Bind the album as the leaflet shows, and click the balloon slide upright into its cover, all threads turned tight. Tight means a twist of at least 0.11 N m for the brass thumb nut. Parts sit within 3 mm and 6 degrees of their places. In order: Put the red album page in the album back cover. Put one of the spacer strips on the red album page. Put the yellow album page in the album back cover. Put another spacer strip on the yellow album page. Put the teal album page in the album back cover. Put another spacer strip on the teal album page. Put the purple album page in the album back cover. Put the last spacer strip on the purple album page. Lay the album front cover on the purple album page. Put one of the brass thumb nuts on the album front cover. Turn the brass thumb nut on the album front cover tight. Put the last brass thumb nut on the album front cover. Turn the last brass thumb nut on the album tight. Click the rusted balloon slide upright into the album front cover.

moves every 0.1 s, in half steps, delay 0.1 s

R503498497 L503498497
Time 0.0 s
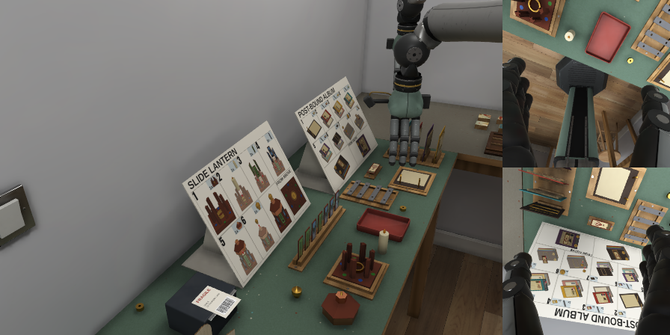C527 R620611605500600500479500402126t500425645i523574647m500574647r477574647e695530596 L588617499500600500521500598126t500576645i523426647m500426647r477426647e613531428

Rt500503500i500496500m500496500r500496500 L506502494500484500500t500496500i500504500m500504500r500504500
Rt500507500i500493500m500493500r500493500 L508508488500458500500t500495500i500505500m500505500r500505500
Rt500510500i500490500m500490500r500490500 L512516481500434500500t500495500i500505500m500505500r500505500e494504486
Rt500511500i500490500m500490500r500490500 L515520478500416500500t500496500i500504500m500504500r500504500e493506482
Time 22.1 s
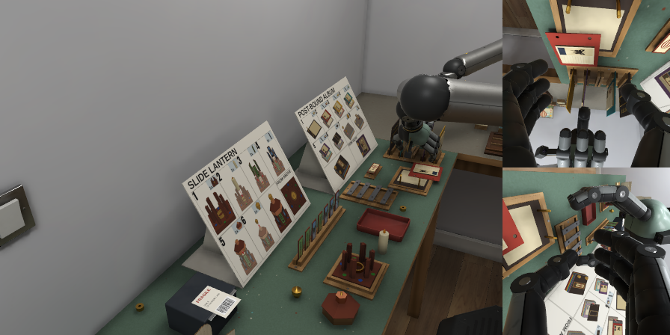C527 R637650587453542423478409464018t500481645i523517647m500517647r477517647e744597659 L628659575534580549416502554085t500552645i523449647m500449647r477449647e588576469

R515486519 Lt500503500i500498500m500498500r500498500
R528474540504496501500 L501500499499500501500t500505500i500495500m500495500r500495500
R538466550518478504500 L503510497490500507500t500508500i500492500m500492500r500492500
R541464550534460508500 L504522498478500515500t500511500i500489500m500490500r500490500
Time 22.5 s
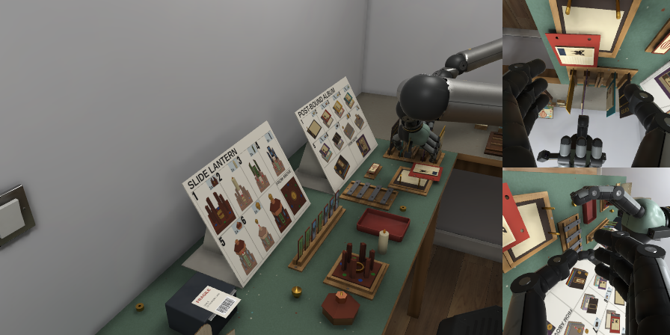C527 R642646594457546422482411457018t500481645i523517647m500517647r477517647e749593659 L628660575532582547416502554094t500557645i523445647m500444647r477444647e588575472

R536466546543450510500 L507530507468498522500t500512500i500489500m500490500r500490500
R533470537548444510500i500499500 L512530514464498526500r500493499
R535472533551442510500 L515528517460498528500
R538474533553440512500e438430496 L515528517460498528500t500501500
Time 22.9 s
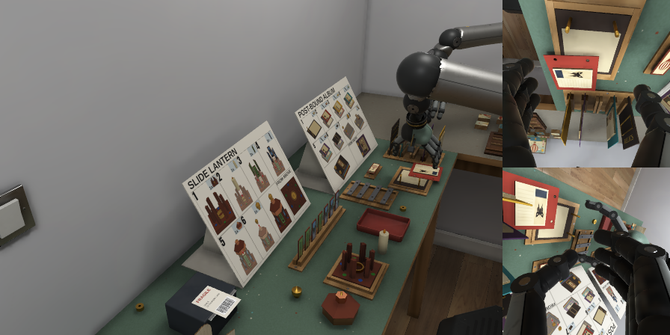C527 R650641604481569430511431429018t500481645i523517647m500517647r477517647e741583659 L630667577516596523415502552115t500568645i523434647m500435647r477435647e594568496

R542484534551442510500e447430491 L516526515462500528500r500499500
R543492536551442510500e457430487 L514522511467500523500
R548502540554442510500e474420481 L509514505481498515500
R549508541554442510500e490414476
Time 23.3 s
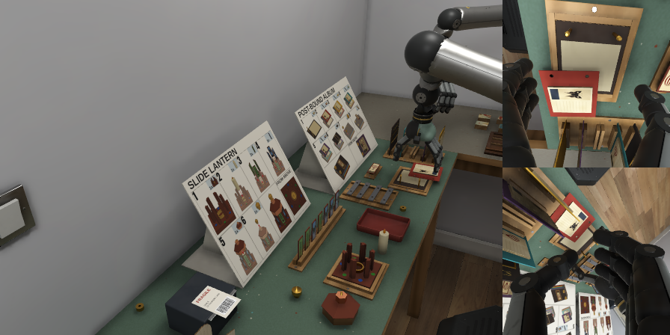C527 R660640614498590456549463421018t500481645i523517647m500517647r477517647e735568657 L632672580500600500414500552115t500567645i523434647m500435647r477434647e606565519

R552512541553442512500e504434479
R552516541551444510500e512460487 L501498496
R546516539544452509500e514470488
R536512532533462506500e513476490
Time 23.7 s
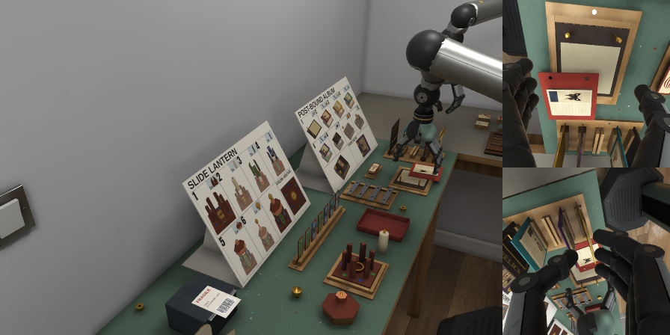C527 R670644624501600491580494440018t500481645i523517647m500517647r477517647e738558653 L632672580500600500414500551115t500567645i523434647m500435647r477434647e606565519

R520506517520478502500
R507500501 L500498497
R501498496503500500500
hold
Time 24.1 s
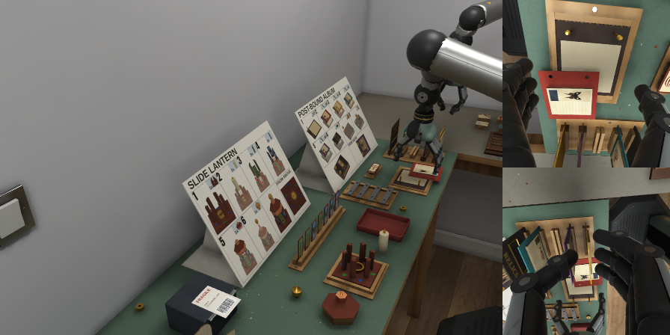C527 R673645626500600500585500448018t500481645i523517647m500517647r477517647e739556653 L632672580500600500414500551115t500567645i523434647m500435647r477434647e606565520

R500498497
hold
L509502505499500499500
L525512521497498500500
L539520534497496500500
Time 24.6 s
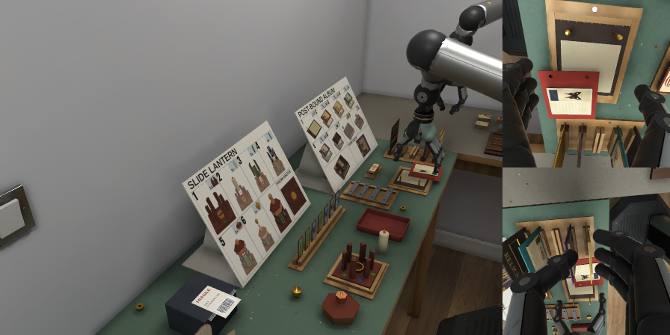C527 R673645626500600500585500447018t500481645i523517647m500517647r477517647e739556653 L633673581500600500414500551115t500567645i523434647m500435647r477434647e608567523

L548522543496496499500e542520557
L549524547496494499500
L549524547497494500500
L543528539497496500500
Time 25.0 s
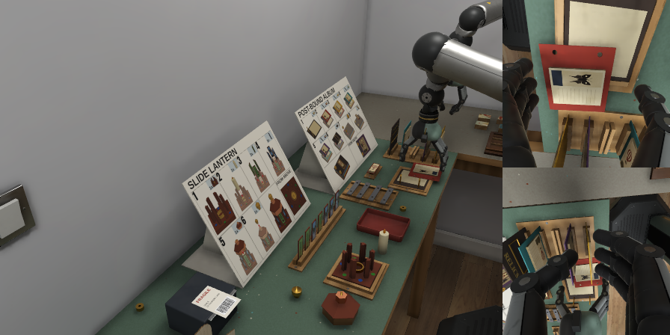C527 R673645627500600500585500447018t500481645i523517647m500517647r477517647e739556653 L643678591501600496412503548115t500567645i523434647m500435647r477434647e617572535

L529530525
L517532511500498500500
L504528501
L501520499
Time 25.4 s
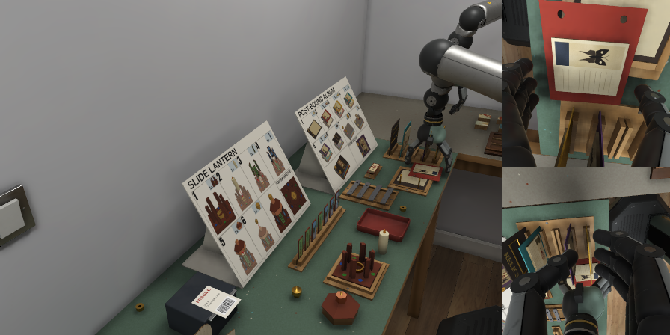C527 R673645627500600500585500447018t500481645i523517647m500517647r477517647e739556653 L649685596501600494411504546115t500567645i523434647m500435647r477434647e622578540

L500508497
hold
hold
hold
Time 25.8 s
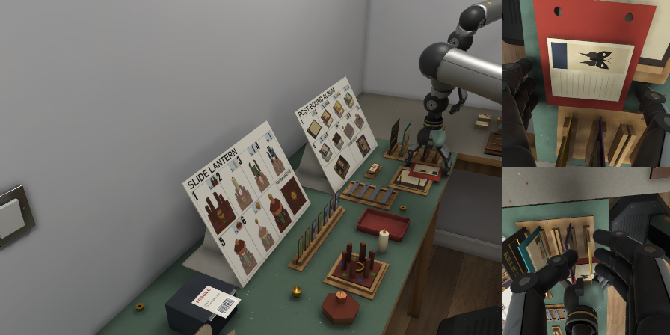C527 R673645626500600500585500447018t500481645i523517647m500517647r477517647e739556653 L649687596500600495411503546116t500568645i523434647m500435647r477434647e622578540

L501502496500500500500
L503502497503500503500
hold
L501500496500500500500
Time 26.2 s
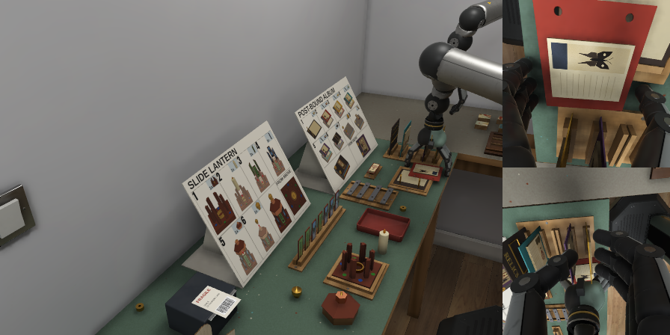C527 R673645627500600500585500447018t500481645i523517647m500517647r477517647e739556653 L649687596499600497411500546115t500568645i523434647m500435647r477434647e622578540

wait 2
Lt500496500i500502500m500502500r500504500
Lt500493500i500506499m500506499r500507500
Lt500489500i500509499m500509499r500511500
Lt500489500i500510499m500510499r500512500
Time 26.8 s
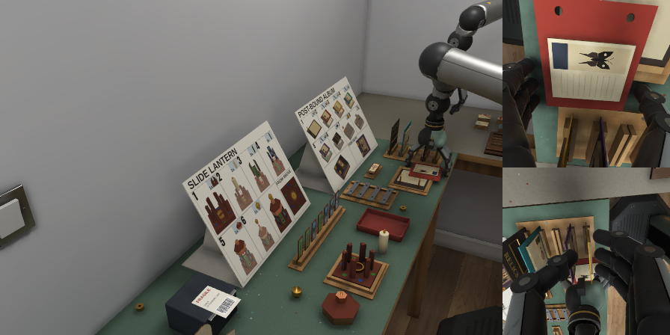C527 R673645626500600500585500447018t500481645i523517647m500517647r477517647e739556653 L649687596499600496411501546106t500564645i523439647m500440647r477438646e622578540

Lt500491500i500505500m500504500r500506500
Lt500493500i500505500m500505500r500507500
Lt500502501i500502501m500503501r500502501
L500500497t500500502i500504501m500505501r500504501
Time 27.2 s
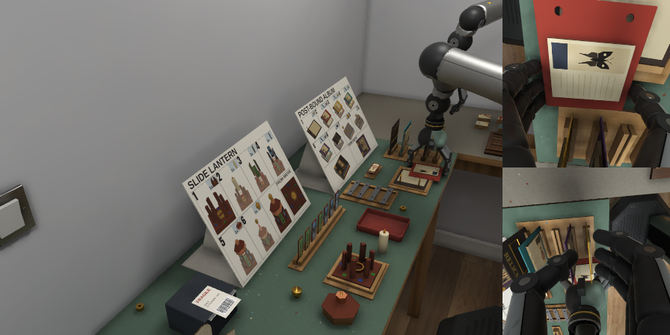C527 R673645626500600500585500447018t500481645i523517647m500517647r477517647e739556653 L649687596499600496411501546097t500559645i523444646m500444646r477443646e622578540

Lt500495502i500505501m500506501r500505501
Li500503500m500504500
Lt500490501i500505500m500506500r500507501
Li500505500m500507500r500507501
Lt500490500i500506500
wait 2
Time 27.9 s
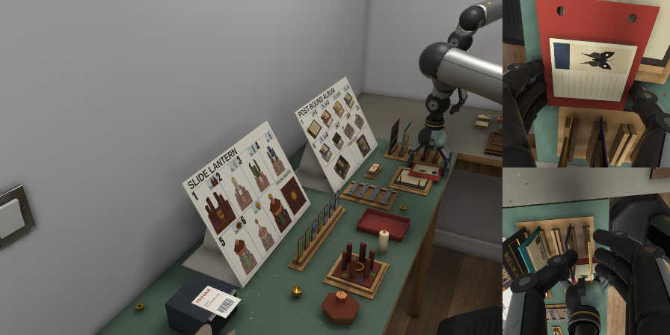C527 R673645626500600500585500447018t500481645i523517647m500517647r477517647e739556653 L649687596499600496411501546095t500560645i523447646m500446646r477445646e622578540

L500490497
L500478497
L500458497
L497444494
L483446483500502500500
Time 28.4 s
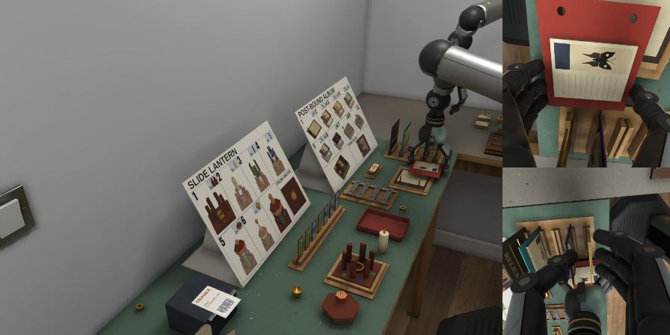C527 R673645627500600500585500447018t500481645i523517647m500517647r477517647e739556653 L649681596499600496411501546096t500560645i523447646m500447646r477447647e621573539

L468458472501504499500
L455476460503506497500e459476456
R498498493 L449492454504506498500e455486452
R490502479 L452502457504506498500e458490451
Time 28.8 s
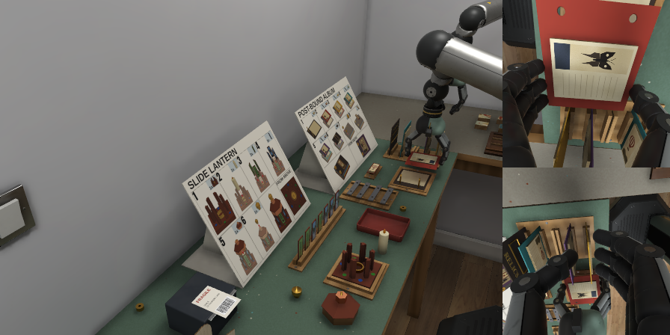C527 R673645626500600500585500447018t500481645i523517647m500517647r477517647e739556653 L641673590500600498413501549096t500560645i523447646m500447646r477447647e613568529

R481510462 L462506467503504497500
R471518447 L478502479
R466524443 L493500490
R476532461
